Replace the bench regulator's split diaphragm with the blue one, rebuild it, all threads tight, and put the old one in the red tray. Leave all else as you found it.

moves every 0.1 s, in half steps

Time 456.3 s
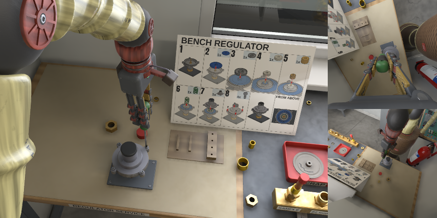C552 R488675378505600497452499412030e466539302

R501500498501628502500
R501500498500628500500
R501500498500628500500
R501500498500628500500
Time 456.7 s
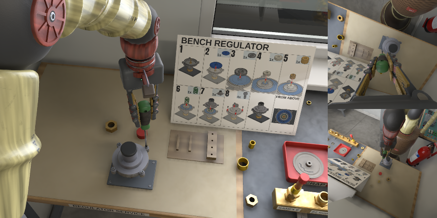C552 R489675378501600494402499482030e467540303

R501500498502628499500
R501500498502628499500
R501500498500628500500
R501500498500628500500
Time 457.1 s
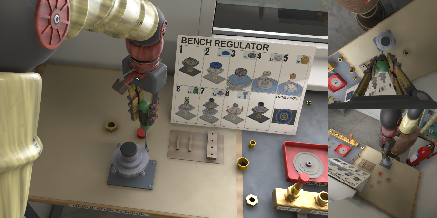C552 R489675378496600496424500565030e468540303

R501500498500628500500
R501500498500628500500
R501500498500628500500
R501500496500628500500
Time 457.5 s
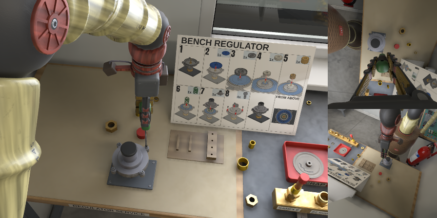C552 R489675378494600500503500600030e468539301

R501500496500628500500
R501500498500626500500
R499500498500624500500
R499500498500622500500
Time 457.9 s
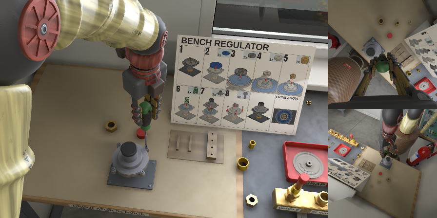C552 R489675378497600505579500561030e467538298

R499500498500620500500
R501496498500584500500
R501492498
R501490498500472500500
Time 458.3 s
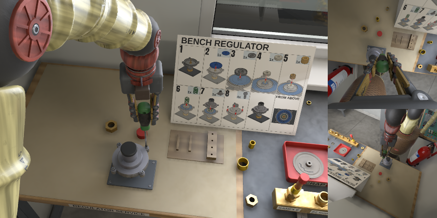C552 R488675378500600506600499509030e466538297

R501492498499418498500
R501496498499388498500
R501498498500382500500
R501496498500380500500
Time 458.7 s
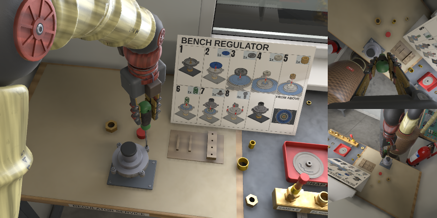C552 R489674378497600504572499569030e467538298

R501496498500376500500
R499496498500374500500
R499496498500374500500
R499496498500374500500
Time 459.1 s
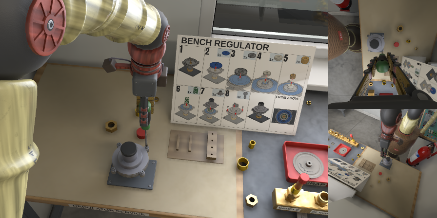C552 R489674378494600500492500600030e468539300

R502498499500374500500
R499498498499374498500
R499498498501374498500
R499496498502374499500
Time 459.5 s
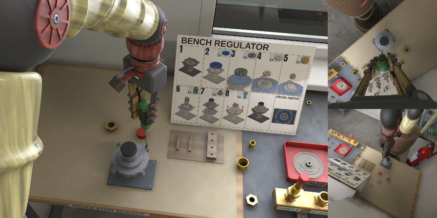C552 R489674378497600495417500556030e468539302

R499496498500374500500
R499496498499374498500
R499498498499374498500
R501498498500374500500
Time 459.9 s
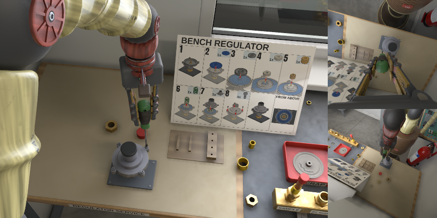C552 R489674378502600494404500471030e467539303

R501500496500376500500
R501502496500376500500
R499502498500374500500
R499500498499374498500
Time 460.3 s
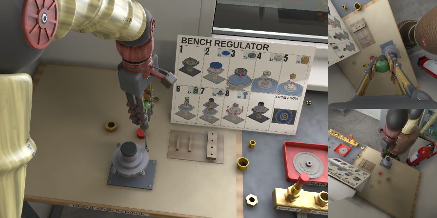C552 R489675378505600497462499407030e466539301

R499502498499374498500
R501502498500406500500
R501500498500454500500
R501500498500488500500
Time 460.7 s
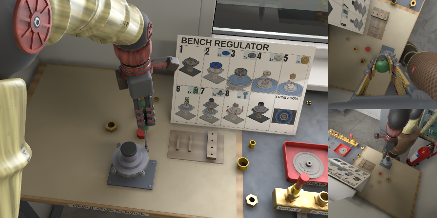C552 R488675378506600501525499403030e465538300

hold
hold
R501500498500532500500
R501500498501580502500
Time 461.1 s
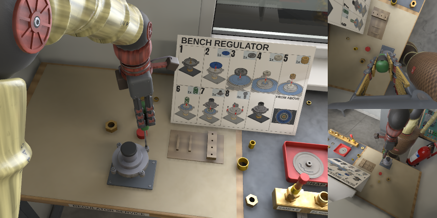C552 R488675378506600500520499402030e465538300

R501500498501614502500
R501500498501626502500
R501500498500628500500
R501500498500628500500
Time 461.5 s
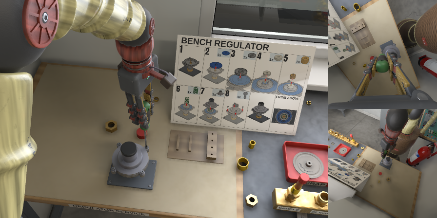C552 R489675378504600496441499419030e466539302

R501500498500628500500
R501500498502628499500
R501500498502628499500
R501500498502628499500
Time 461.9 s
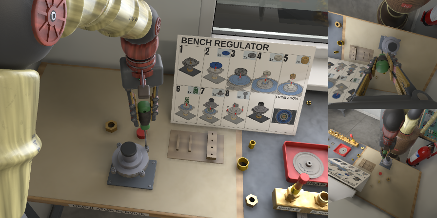C552 R488675378500600494400500495030e467540304

R501500498501628502500
R501500498500630500500
R501500498500630500500
R501500498500628500500
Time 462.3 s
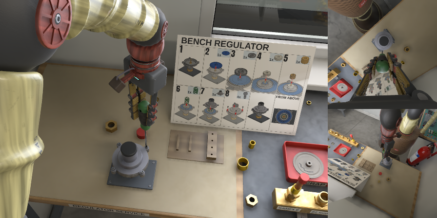C552 R489675378495600496434500575030e468540303

R501500498500628500500
R501500498500628500500
R501500498500628500500
R501500496500628500500
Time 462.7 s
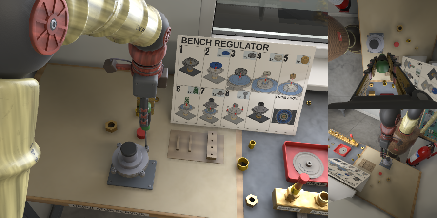C552 R489675378494600501516500599030e468539300

R501500498499628498500
R499500498499626498500
R499500498500622500500
R501500498500622500500
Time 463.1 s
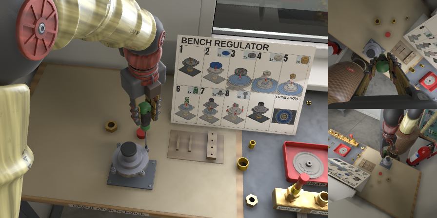C552 R488675378498600505586499551030e467538298

R501500498500600500500
R501500498500556500500
R501500498500520500500
hold
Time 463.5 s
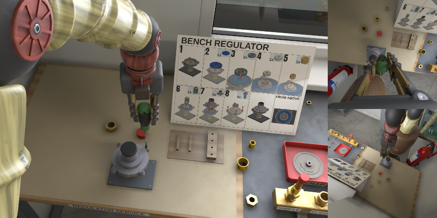C552 R489675378500600506600499508030e466538298

hold
R501494496
R501492496500494500500
R501490498499454498500
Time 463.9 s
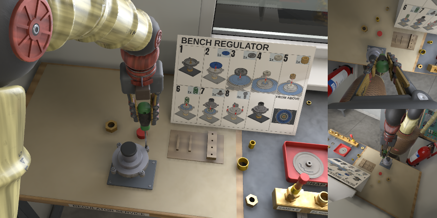C552 R489675378500600506599499512030e466538297

R501492498499410498500
R499496498500386500500
R501498498500380500500
R502498499500378500500
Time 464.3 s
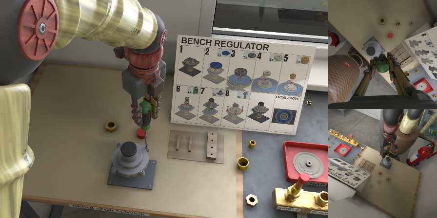C552 R489674378496600504561499579030e467538298

R502496499500376500500
R499496498500376500500
R499496498500374500500
R499496498500374500500
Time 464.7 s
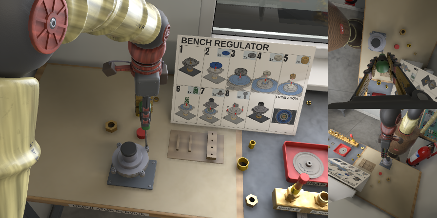C552 R489674378494600499477500597030e468539301

R499496498500374500500
R499498498502374499500
R499498498502374499500
R501498498501374498500
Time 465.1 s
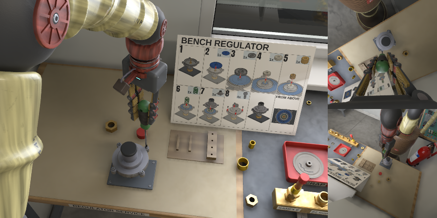C552 R489674378497600495410499543030e468539303

R501496498499374498500
R499496498499374498500
R499496498500374500500
R499500498500374500500
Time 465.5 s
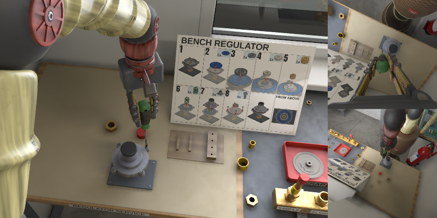C552 R489674378502600494410500456030e467539303

R499500498500376500500
R499502498500374500500
R501500498502374499500
R501500496502374499500
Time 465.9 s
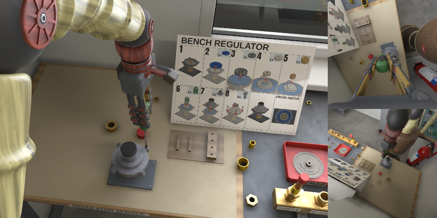C552 R489675378506600498477499403030e466539301

R501500496502378499500
R499502498499414498500
R500500500500462500500
R501498498500492500500
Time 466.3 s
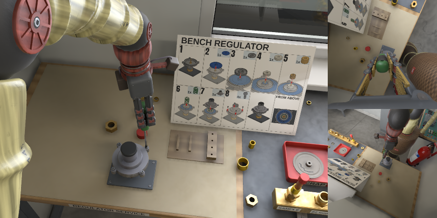C552 R488675378506600501527499404030e465538300

hold
R501498498500504500500
R501500498500542500500
R499500498500588500500
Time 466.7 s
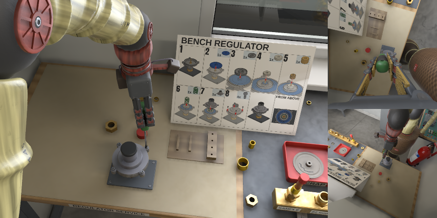C552 R488675378506600500508499400030e465538300

R499500498500618500500
R501500498501626502500
R501500498501628502500
R501500498501628502500
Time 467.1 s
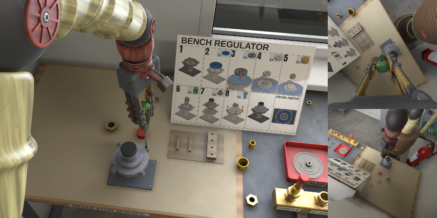C552 R488675378504600495429500430030e466539302

R501500498501628502500
R501500498500628500500
R501500498500626500500
R501500498500626500500
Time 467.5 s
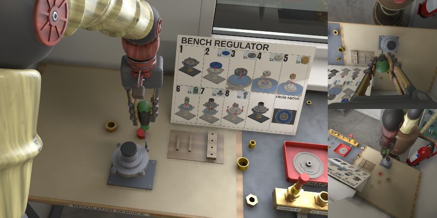C552 R488675378499600494401500511030e467540304

R501500498500628500500
R501500498500628500500
R501500498500628500500
R501500498500628500500
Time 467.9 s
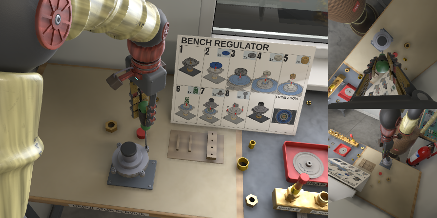C552 R489675378495600497446500584030e468540303

R501500498500628500500
R501500498500628500500
R501500496500628500500
R501500496500628500500
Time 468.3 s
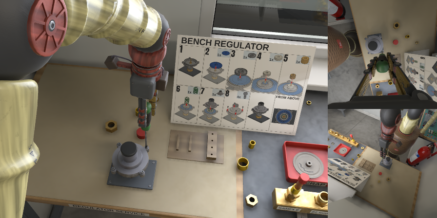C552 R489675378494600503532499595030e468539300

R499500498499626498500
R499500498499622498500
R499500498500620500500
R501500498500620500500
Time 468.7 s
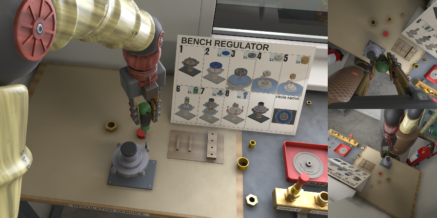C552 R488675378499600506593499537030e467538298

R501500498500592500500
R501500498500546500500
hold
R501500498500502500500
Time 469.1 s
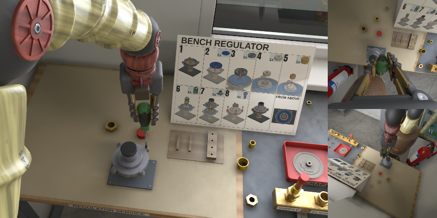C552 R489675378500600506600499507030e466538298

hold
R501496498
R501492498
R501490498500470500500
R501492498499424498500
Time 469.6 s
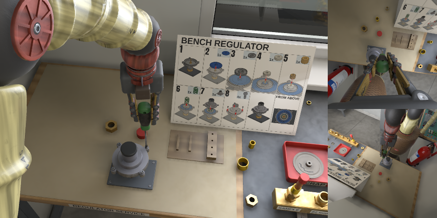C552 R489675378500600506599499514030e466538297

R501496496499392498500
R501498498500382500500
R502496499500380500500
R500496500500378500500
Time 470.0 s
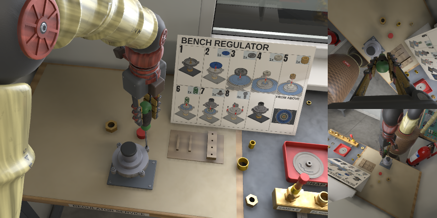C552 R489674378496600503559499581030e467538299

R499496498500376500500
R499498498500374500500
R501498498500374500500
R499496498500374500500
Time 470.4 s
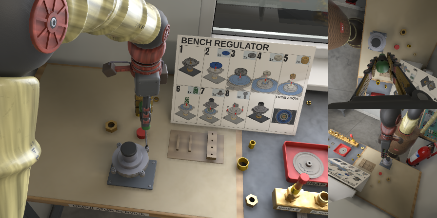C552 R489674378495600499475500597030e468539301

R499496498500374500500
R499496498502374499500
R501498498502374499500
R499498498500374500500
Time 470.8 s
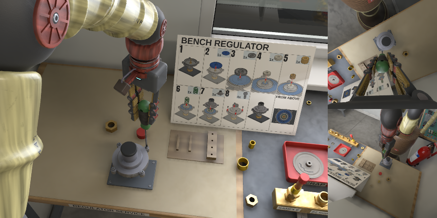C552 R489674378497600495409499541030e468539303

R499496498499374498500
R499496498499374498500
R499498496502374499500
R499500496500374500500
